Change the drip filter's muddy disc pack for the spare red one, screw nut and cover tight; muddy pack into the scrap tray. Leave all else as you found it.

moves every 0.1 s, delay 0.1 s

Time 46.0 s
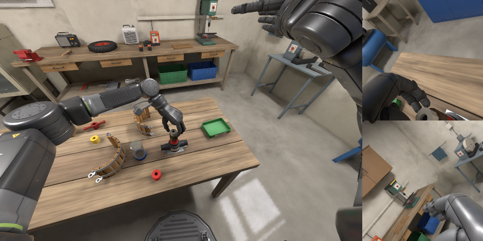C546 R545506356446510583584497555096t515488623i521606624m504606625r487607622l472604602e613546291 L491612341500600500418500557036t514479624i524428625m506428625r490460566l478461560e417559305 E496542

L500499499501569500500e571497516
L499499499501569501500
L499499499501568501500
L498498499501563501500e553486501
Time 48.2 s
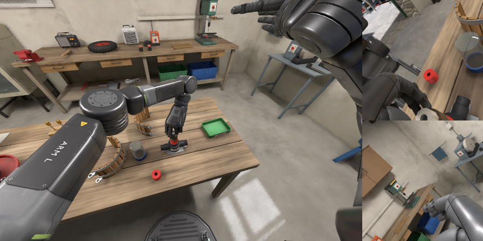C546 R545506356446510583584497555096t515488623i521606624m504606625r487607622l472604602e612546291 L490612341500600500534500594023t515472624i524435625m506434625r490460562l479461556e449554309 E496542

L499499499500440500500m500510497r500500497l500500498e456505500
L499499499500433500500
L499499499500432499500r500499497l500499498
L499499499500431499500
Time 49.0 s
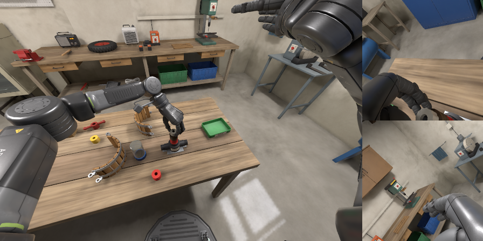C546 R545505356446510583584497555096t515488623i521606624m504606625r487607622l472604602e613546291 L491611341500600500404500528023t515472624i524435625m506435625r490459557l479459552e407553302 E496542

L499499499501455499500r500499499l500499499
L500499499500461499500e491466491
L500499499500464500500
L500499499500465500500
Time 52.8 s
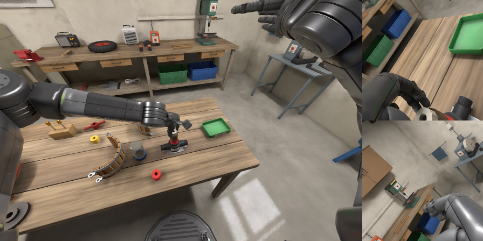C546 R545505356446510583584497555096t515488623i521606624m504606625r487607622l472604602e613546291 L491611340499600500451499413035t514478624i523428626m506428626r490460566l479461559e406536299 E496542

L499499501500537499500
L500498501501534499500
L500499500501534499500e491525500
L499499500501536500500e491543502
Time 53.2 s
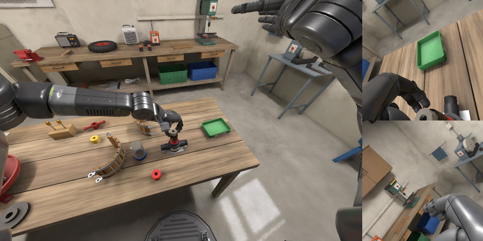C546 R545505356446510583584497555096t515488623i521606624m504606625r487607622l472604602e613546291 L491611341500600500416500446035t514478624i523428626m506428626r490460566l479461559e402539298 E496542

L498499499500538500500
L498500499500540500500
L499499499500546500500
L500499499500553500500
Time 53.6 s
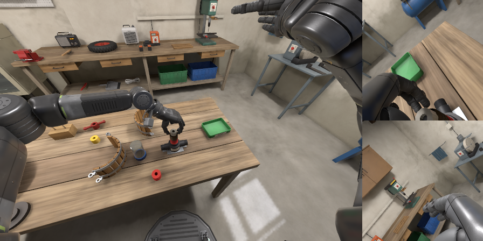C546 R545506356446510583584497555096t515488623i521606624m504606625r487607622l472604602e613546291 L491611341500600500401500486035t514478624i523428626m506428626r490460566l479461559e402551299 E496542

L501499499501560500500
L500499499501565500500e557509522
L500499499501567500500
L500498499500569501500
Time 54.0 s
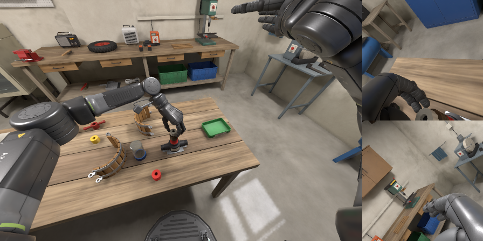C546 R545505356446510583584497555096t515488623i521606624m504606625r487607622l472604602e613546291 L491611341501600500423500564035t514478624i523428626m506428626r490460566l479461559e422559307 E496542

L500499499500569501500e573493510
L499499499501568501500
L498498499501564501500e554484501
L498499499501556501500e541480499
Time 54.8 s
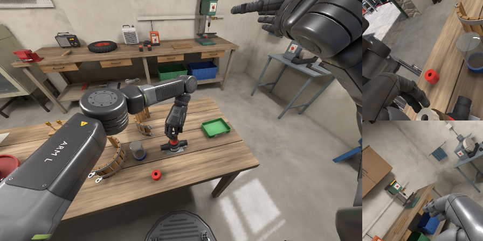C546 R545506356446510583584497555096t515488623i521606624m504606625r487607622l472604602e612546291 L491611341500600499544500590035t514478624i523428626m506428626r490460566l479461559e451552309 E496542

hold
Lt501497500i500504500m500503500
Lt501495500i500506500m500506500
Li500506500
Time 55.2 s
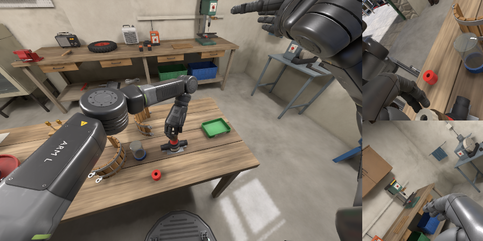C546 R545506356446510583584497555096t515488623i521606624m504606625r487607622l472604602e612546291 L490611341500600500544500590034t515478624i523429626m506429626r490460566l479461559e452552309 E496542

Lt500496500i500506500m500506500
Lt500501500i500502500m500506500
Lt500496499i500504499m500502499
Lt501488497i499507498m500504497r500500498l500500499
Lt502480495i499510497m500507496r500500497l500500497
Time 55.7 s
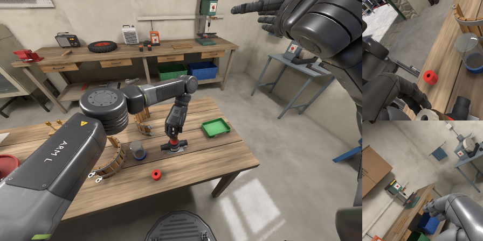C546 R545506356446510583584497555096t515488623i521606624m504606625r487607622l472604602e612546291 L490611341500600500544500590025t515475624i524434626m506435625r490460565l479461559e452552309 E496542

L499499499500498500500t502479494i499511496m500509496l501500497
L499499499500486500500i498512496m500510496r500500497
L499499499500471500500r500500497l501499498
L499499499501453500500t503480494l500500498
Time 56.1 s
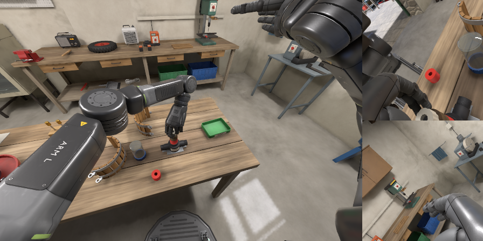C546 R545506356446510583584497555096t515488623i521606624m504606625r487607622l472604602e612546291 L490611341500600500529500596023t514473624i524435625m506435625r490460561l479461556e450554309 E496542

L498499499501441500500r500500497l500500498e456505501
L498499499500434499500l500500498
L498499499500432499500r500499497l500499498
L499499499500431499500
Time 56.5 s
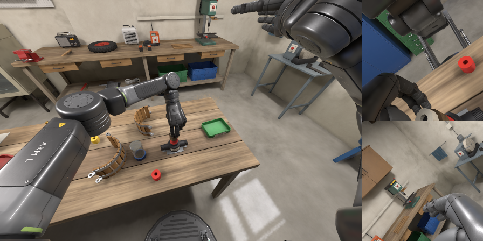C546 R545506356446510583584497555096t515488623i521606624m504606625r487607622l472604602e612546291 L490611341500600501452499588023t514473624i524435625m506435625r491460558l479460553e430556309 E496542

L499499499500431499500e432497482
L499499499500434499500r499499499l500499499
L499499499500436499500e450479479
L499499499500445499500
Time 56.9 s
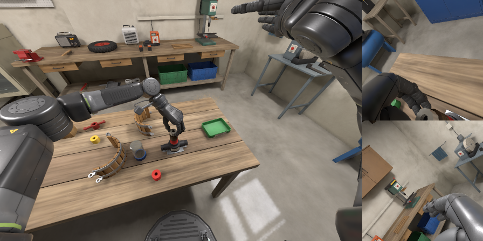C546 R545506356446510583584497555096t515488623i521606624m504606625r487607622l472604602e613546291 L491611341499600500402499520023t515473624i524435625m506435625r490459557l478459552e408553302 E496542

L499499499501454499500t504480494m500509497r500499499l500499499
L499499499501461499500e489467490
L499499498501463499500t503483495i499510497m499508497r500499499
L499499498500465500500t502486496i499509498m499506498r500499499
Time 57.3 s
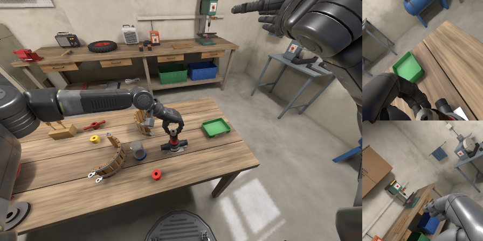C546 R545506356446510583584497555096t515488623i521606624m504606625r487607622l472604602e613546291 L491611341500600500406500466023t516473624i524434626m506435625r490458556l478458551e402540298 E496542

L499499498499467500500e510470498
L499499498499468500500t502485496m500507498e503493500
Re500500500 L500500498500467500500t503482495i498512497m500508497e498514503
L500500498500460500500t503480494i498512496m500510496e498533507
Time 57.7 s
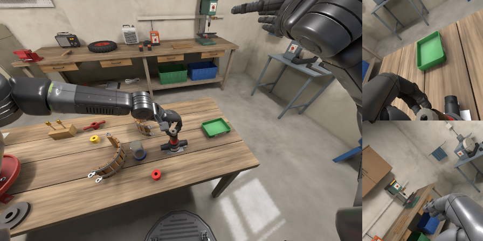C546 R545506356446510583584497555096t515488623i521606624m504606625r487607622l472604602e612546291 L490611341500600500424500435024t515473624i524434626m506435625r490457555l478458551e404533297 E496542

L499499499500450500500
L499499499500440499500t504480494
L500499499500434500500
L500499499500432500500
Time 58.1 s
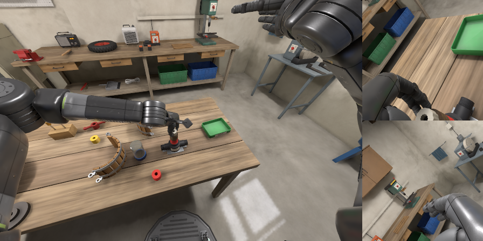C546 R545505356446510583584497555096t515488623i521606624m504606625r487607622l472604602e613546291 L491611341501600500491500400023t515473624i524435626m506435625r490457555l478458551e412543303 E496542

L500499499500432501500e559504519
L500499499500431501500e560503515
L500499499499430501500e560504511
L500499499499435501500m500508497e554499506
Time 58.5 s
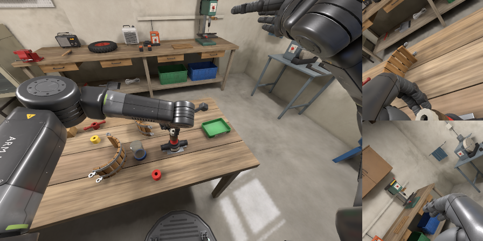C546 R545506356446510583584497555096t515488623i521606624m504606625r487607622l472604602e613546292 L491611341501600501570500429023t515474624i524435625m506436625r490457555l478458551e433545309 E496542

L500499499499444501500
L499499499500460500500
L499499498499478500500
hold
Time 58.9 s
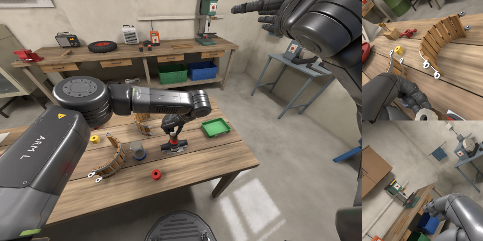C546 R545505356446510583584497555096t515488623i521606624m504606625r487607622l472604602e612546292 L490611341500600501597500475023t514473624i524435625m506435625r490457555l478458551e443545309 E496542

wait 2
Lt502489498i499506499m500505499
Lt499500500i500501500m500501500
Lt500501500i500499500m500499500
L500499499500502500500t500501500i500498500m500498500
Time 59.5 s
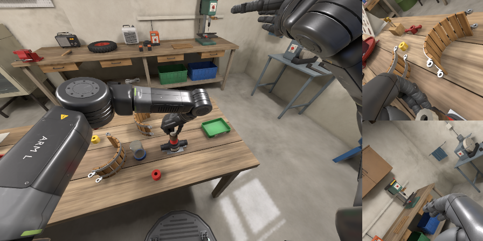C546 R545505356446510583584497555096t515488623i521606624m504606625r487607622l472604602e612546292 L490611341500600500598500478025t514475624i524434626m506435626r490457555l478458551e444546309 E496542

L500499499500514500500t500501500i500498500m500498500e496486498
L499499499500529500500t500502500i500497500m500497500
L498499499500547500500t500504500i500497500m500496500e475477496
L498500498499559500500t501503500
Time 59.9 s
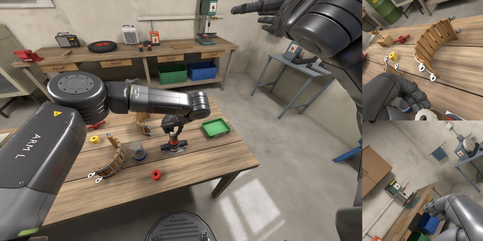C546 R545506356446510583584497555096t515488623i521606624m504606625r487607622l472604602e612546291 L490611341500600500585500448032t514477624i524431626m506431626r490457555l478458551e439540308 E496542

L499499498500566500500t501501500i500498500r500501504l500501503
L499497499500568500500
L499499498500568499500r500502507l501502506
L499499499500566500500r500501503l500501503e445500482
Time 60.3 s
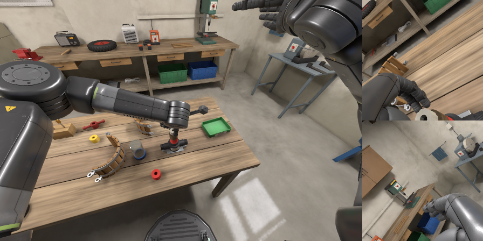C546 R545504356446510583584497555096t515488623i521606624m504606625r487607622l472604602e612545291 L491610340500600500516500401035t515478624i524429626m506429626r490459560l478460554e420536304 E496542

L499499499500562500500r500500502l500500503
L499498500501556499500r500500502l500500502e463497483
L499500499500550499500
L499499500500542499500r500500502
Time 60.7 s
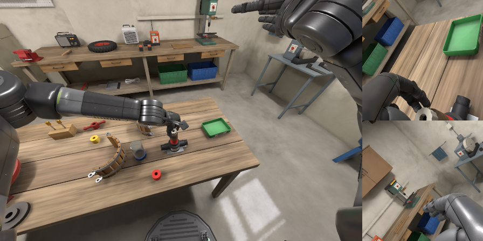C546 R545506356446510583584497555096t515488623i521606624m504606625r487607622l472604602e613546291 L491611340499600500444500417035t515478624i524429626m506429626r490459563l478460558e405536299 E496542

L499500500500537499500r500500502l501500501
L499499501500535499500
L499499501500535499500e490528500
L500498500500538500500r500501501l500501501e492547503
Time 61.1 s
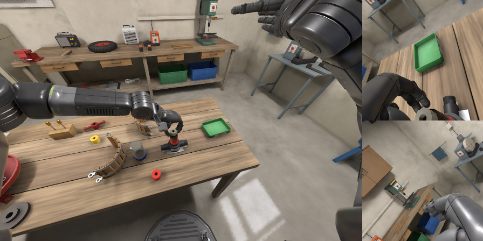C546 R545506356446510583584497555096t515488623i521606624m504606625r487607622l472604602e613546291 L491611341500600500412500452035t515478624i524429626m506429626r490459565l479460559e402539298 E496542

L499499499500539500500
L498499499501541500500
L499499499501546500500
L500499498500553500500
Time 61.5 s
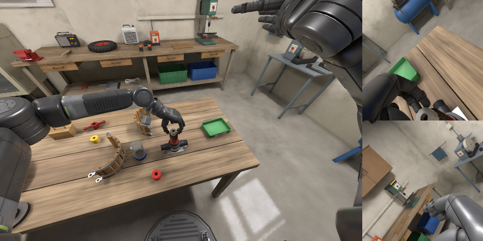C546 R545505356446510583584497555096t515488623i521606624m504606625r487607622l472604602e613546291 L491611341500600500400500494035t515478624i524429626m506429626r490460566l478461560e402552299 E496542

L501499499500560500500e546516520
L500500499500565500500
L500499499501567500500e566500520
L500499499501568500500
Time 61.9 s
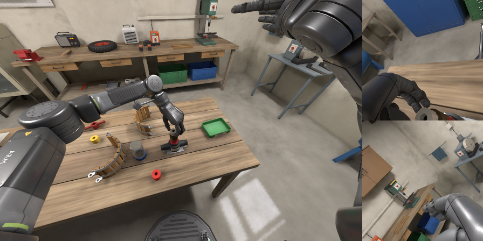C546 R545505356446510583584497555096t515488623i521606624m504606625r487607622l472604602e613546291 L491611341501600500425501566035t515478624i524429626m506429626r490460566l478461560e417559305 E496542

L499498499501569501500
L499499499501569501500e566491505
L499499499501563502500e555483501
L498498500501554502500e540477498
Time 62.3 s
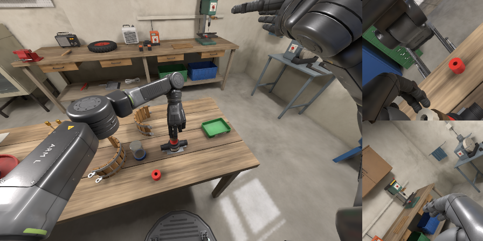C546 R545505356446510583584497555096t515488623i521606624m504606625r487607622l472604602e612546291 L491611340502600499513500599035t515478624i524429626m506429626r490460566l478461560e446556309 E496542

L497498500501537502500
L497498500501519501500
hold
hold
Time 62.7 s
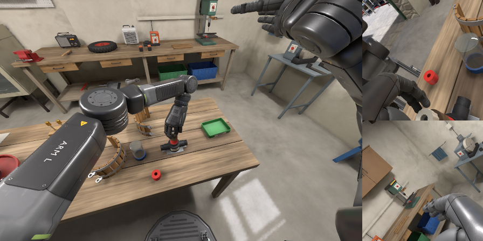C546 R545506356446510583584497555096t515488623i521606624m504606625r487607622l472604602e612546291 L490611341500600500544500590035t515478624i524429626m506429626r490460566l478461560e451552309 E496542

hold
L500499498500500500500t500497500i500505500m500504500
Lt500495500i500507500m500506500
Lt500495500i500507500
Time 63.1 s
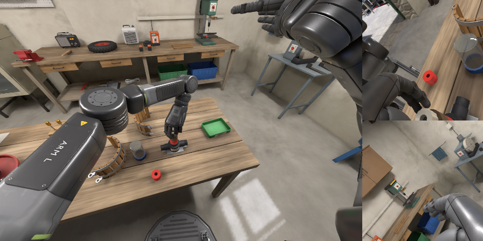C546 R545506356446510583584497555096t515488623i521606624m504606625r487607622l472604602e612546291 L490611341500600500544500590031t515477624i524431626m506431626r490460566l478461560e452552309 E496542

Lt500496500i500507500m500506500
Lt500499500i500503499m500501499
Lt501492498i499506498m500504498r500500499l500500499
Lt501484496i498508497m500507497r500500497l501500497
Lt502479494i498511497m500510497
L499499499500497500500r500500497l501499497e502497500
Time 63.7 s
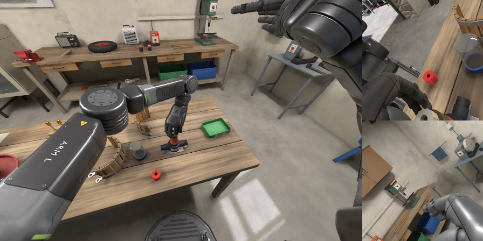C546 R545506356446510583584497555096t515488623i521606624m504606625r487607622l472604602e612546291 L490611341500600500544500590023t515473624i524435626m506435625r490460564l479461558e452552309 E496542

L499499499500485500500t502480494i498512496m500510496r500500497l501499497e495504500
L499499499501469500500r500500497
L499499499501452499500t502486496i499509497m499507497r500500497l500500498
L499499499500440499500r500500497l500500498e454505500
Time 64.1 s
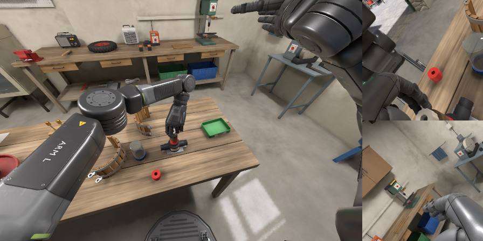C546 R545506356446510583584497555096t515488623i521606624m504606625r487607622l472604602e612546291 L490611341500600500521500598023t514473624i524436626m507435625r490460561l479460555e446554310 E496542

L499499499500433499500t502484495m499508497l500500498
L499499500500432500500t503482495i498510497r500499498l500499498
L499499499500431500500t503480494i497511497m500509497
L499499499500432499500e432496481
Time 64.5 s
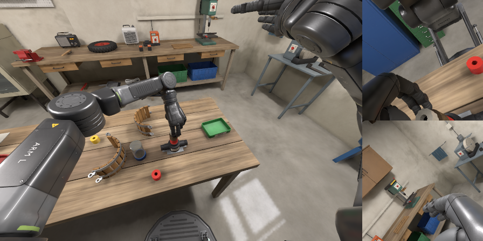C546 R545505356446510583584497555096t515488623i521606624m504606625r487607622l472604602e612546291 L491611341499600501450499587022t514473624i525436625m506435625r491460558l479460552e430555309 E496542

L499499499500433499500r499499499l500499499
L499499499501437499500e451479479
L499499499501446499500
L499499499501455499500r500498499e479468486
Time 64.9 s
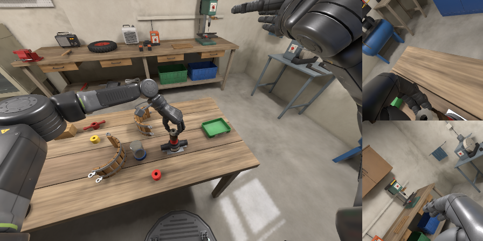C546 R545505356446510583584497555096t515488623i521606624m504606625r487607622l472604602e613546291 L491611341499600500400499510023t515473624i524436626m506435625r490459557l478459551e405549300 E496542

L499499499500461499500
L499499499500463499500
L499499499500465500500
L499499498500467500500e509469497
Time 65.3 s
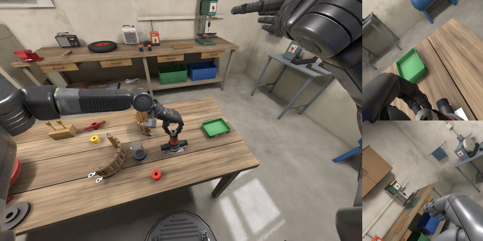C546 R545506356446510583584497555096t515488623i521606624m504606625r487607622l472604602e613546291 L491611341500600500406500465023t515473624i524436626m506435625r490457556l478458551e402540298 E496542

L499499498500468500500e506489500
L499500498500467500500e498513503
L499500499500459500500e500533508
L499499499500448500500
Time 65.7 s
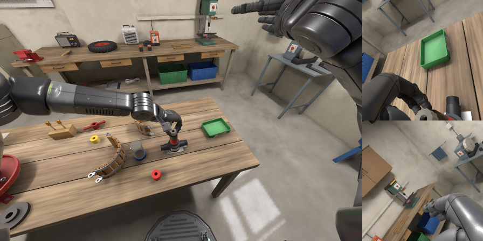C546 R545506356446510583584497555096t515488623i521606624m504606625r487607622l472604602e612546291 L491611341500600500428500430022t514473624i524436626m506435625r490457556l478458551e404533297 E496542

L499499499500439500500
L499499499500434500500
L499499499500432500500
L499498499500430500500e560507519
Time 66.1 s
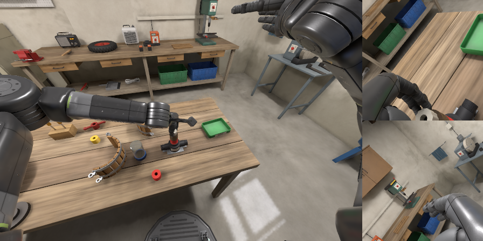C546 R545505356446510583584497555096t515488623i521606624m504606625r487607622l472604602e613546291 L491611341501600500492500400022t515473624i524436626m506435625r490457556l478458551e412541303 E496542

L499498499499430500500e562504515
L499497499499431501500e558503510
L499497498499437501500e551498505
L499496498499446501500e541498502
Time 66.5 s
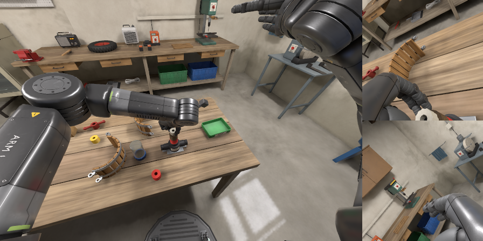C546 R545505356446510583584497555096t515488623i521606624m504606625r487607622l472604602e612546291 L491610341501600501579500439022t514473624i524436626m506435625r490457556l478458551e438543309 E496542

L499497498499463500500e525503501
L499497498499480500500
hold
hold
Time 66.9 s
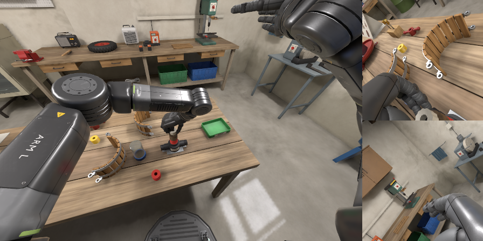C546 R545505356446510583584497555096t515488623i521606624m504606625r487607622l472604602e612546291 L490609341500600500597500477022t515473624i524436626m506435625r490457556l478458551e444544309 E496542

hold
hold
Rr500498500
Ri501500500m501500500r500475500l501490505
Ri502500500m502500500r501445484l504460505
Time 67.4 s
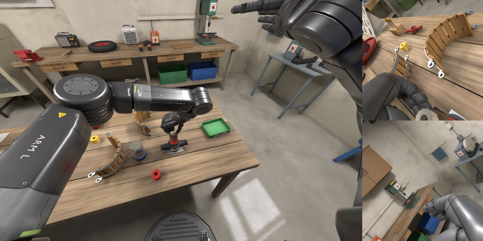C546 R545505356446510583584497555096t515488623i521606624m504606625r487605622l472604602e612546291 L490609341500600500598500478023t515473624i524436626m506435625r490457556l478458551e444544309 E496542

Ri502500500r502441459l507438483
Rr502462446l506449456
Rr501488462l503476456
Rr501499484l500498474
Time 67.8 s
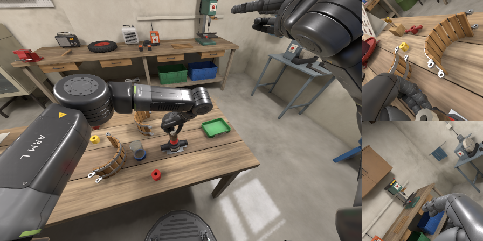C546 R545506356446510583584497555096t515488623i523605624m506606625r489541583l478541587e612546291 L490609341500600500598500478023t515473624i524436626m506435625r490457556l478458551e444544309 E496542

Rr500501497l500500494
R498500498499500501500t500503501i500494501m500497500r500500499l500501496 L499497499
R495506497493501503500t500509501i500488501m500491500r500500499 L499486499
R490513495485503507500t500511501i501486501m500488500 L496475498501502500500
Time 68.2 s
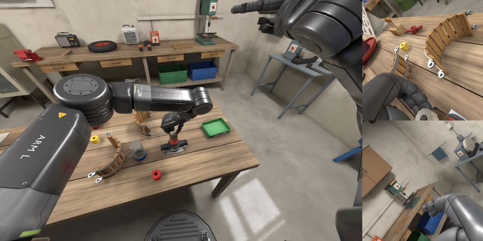C546 R545506356446510583584498555096t515488623i523604625m506606625r490540567l478538562e612546291 L490609341500600500598500478023t515473624i524436626m506435625r490457556l478458551e444544309 E496542

R484521493476506511500t500511500i501488500m500488500e480479515 L485467497503508501500e482472495
R479527491471509514500t500511500i500489500m500488500l501500500e478468512 L469469494504517502500e464467491
R477531490467512515500t500512500i500489500m500488500e477462510 L450476492506527504500e443467485
R477532489467515515500t500512500i500496500m500489500e475463508 L438485490508535506500
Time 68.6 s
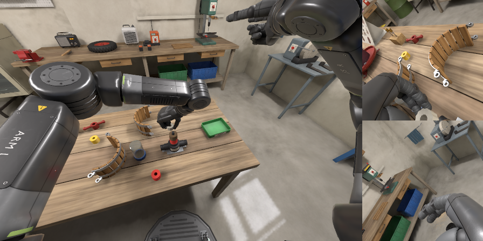C546 R539515354450528582586527544068t515504624i524585626m506589625r490540566l479539559e603536297 L483598340499600504594503465023t515473624i524436626m506435625r490457556l478458551e431532306 E496542

R478533490467517515500t500505500i500496500m501495500e474467507 L431490489508539508500
R478533491468519515500t500504500m501496500e474470506 L431491489508539509500
R479534491469522515500t500504500i500496500e473474506 L431491488507539511500
R478533491471523514500t501515498i499492499m500492498r500500497l500500498e473478506 L433492488507538512500
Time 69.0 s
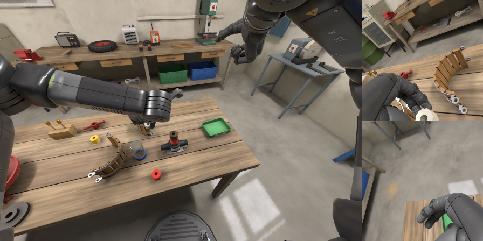C546 R533527351458549576584553512054t515512624i524580626m507581625r490540566l479539559e597526299 L462595338494599515569515430022t515473624i524436626m506435625r490457556l478458551e409527297 E496542

R479534491473524514500t500502500i500499500m500498500r501500500l500499500e475482505 L434492488506537513500
R479534491475525514500t500497500i500503500m500501500r500500501l500500501e479484503 L435492488506536513500
R480534491478526515500t499493501e483486501 L437492489505535514500
R481533491480526515500i500502500e487488500 L439492489505534515500
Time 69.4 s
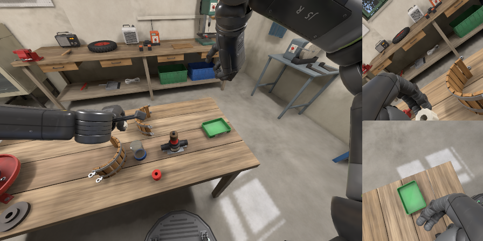C546 R525543347471570566566564461047t515517624i524578625m507578625r490540566l479539560e586518301 L434592334489595529520530407022t515473624i524436626m506435625r490457556l478458551e371532262 E496542

R482531491483524515500e491491499 L444493490504531515500
R485528492485523514500e494495500 L449493492504528515500
R486528493487522514500e497505504 L454494493503525514500
R485531493487525516500e502514507 L461494494503522512500e497543450
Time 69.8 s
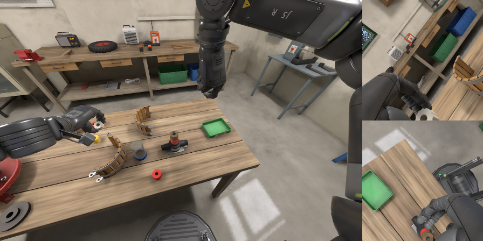C546 R518555345477578558537562431050t515514625i523579625m507579625r490540566l479539560e584516302 L413589332485591539477535409022t515473624i524436626m506435625r490457556l478458551e361551231 E496542

R482536492487528518500e507523509 L467495495502518511500e501528465
R481538491487531520500e512531509 L478497497502511508500e502513479
R480539491487531521500 L491498499501505504500
R481538491488531523500
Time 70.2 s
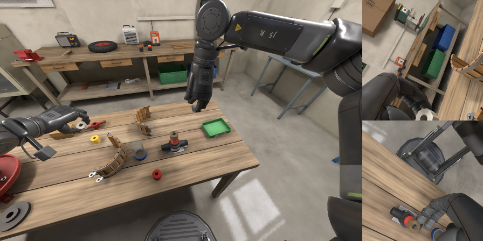C546 R511569342479582553494553415050t515514625i523579625m507579625r490540566l479539560e588526305 L402588330483588545455533417022t515473624i524436626m506435625r490457556l478458551e362559221 E496542

R481539490489531523500
R481539490490531523500
R480539490489531523500
R480538490489531523500 L500499499
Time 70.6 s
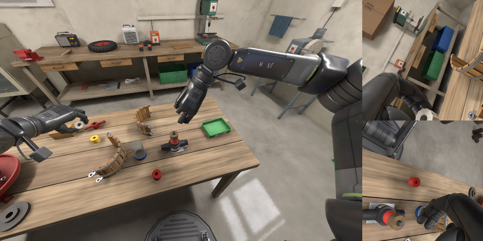C546 R503583338476583550447532421050t515514625i523579625m507579625r490540566l479539560e595537304 L402588330483588545454533417022t515473624i524436626m506435625r490457556l478458551e361558221 E496542

R481539491489530522500
R482543496491524518500
R484547502494517514500e500525503
R487546508497509508500e494523506
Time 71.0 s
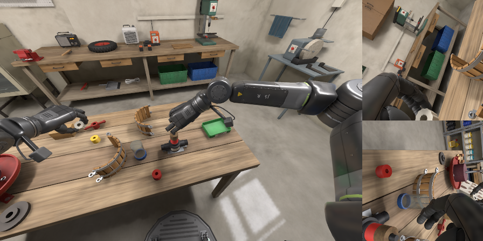C546 R496597336473584548419508442050t515514625i523579625m507579625r490540566l479539560e599545303 L401588330483588545454533417022t515473624i524436626m506435625r490457556l478458551e361559221 E496542

R491543510e491521507
R494535509
R498528506
R500515503
